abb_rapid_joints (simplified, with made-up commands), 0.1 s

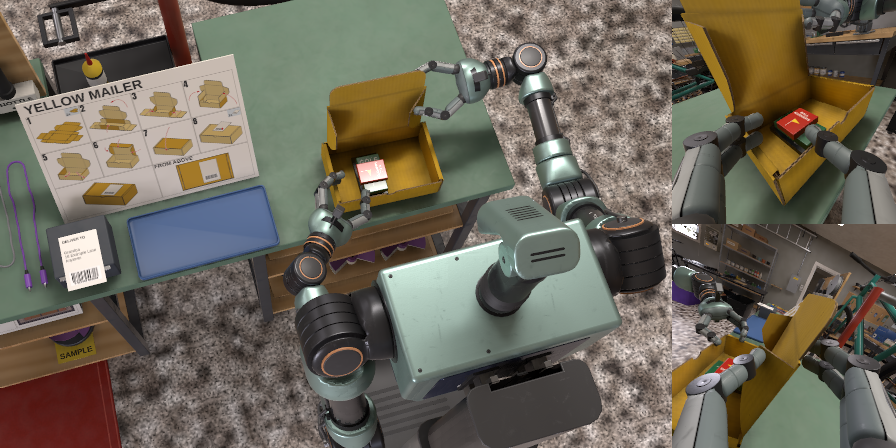R joints 28 10 66 95 -95 -22, 556 -87 1028, -1 100 -7, 90 4 44, 40, tips 0 -29 146, 12 28 147, -12 28 147. L joints -27 -3 115 67 -43 3, 439 81 920, 74 -62 -26, -67 -72 -19, 46, tips 0 32 145, 12 -31 146, -12 -31 146. Torso joints 769. Base. Camera -186 351 2583, 31 -12 -94, -27 -96 4
T_ROB_R: MoveAbsJ [27.8,9.9,66.0,94.8,-95.0,-22.2], v10, fine, tool0;
T_ROB_R: g_MoveTo 40.2;
T_ROB_R: Set_thumb [0.0,-29.4,145.9];
T_ROB_R: Set_index [11.5,28.3,146.9];
T_ROB_R: Set_middle [-11.5,27.5,146.8];
T_ROB_L: MoveAbsJ [-27.0,-2.8,115.5,67.0,-42.9,3.2], v10, fine, tool0;
T_ROB_L: g_MoveTo 45.8;
T_ROB_L: Set_thumb [0.0,32.1,145.1];
T_ROB_L: Set_index [11.5,-30.6,146.3];
T_ROB_L: Set_middle [-11.5,-31.0,146.3];
Set_torso [768.5];
Set_base [0.0,0.0,0.0];

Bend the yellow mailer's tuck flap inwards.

T_ROB_R: MoveAbsJ [26.9,9.9,68.7,94.6,-94.4,-29.7], v150, fine, tool0;
T_ROB_R: g_MoveTo 39.5;
T_ROB_R: Set_thumb [0.0,-28.6,145.2];
T_ROB_R: Set_index [11.5,27.3,147.0];
T_ROB_R: Set_middle [-11.5,28.0,147.1];
T_ROB_L: MoveAbsJ [-26.9,-2.5,114.1,67.2,-43.0,2.1], v100, fine, tool0;
T_ROB_L: g_MoveTo 50.7;
T_ROB_L: Set_thumb [0.0,36.2,146.5];
T_ROB_L: Set_index [11.5,-31.0,146.4];
T_ROB_L: Set_middle [-11.5,-30.3,147.0];
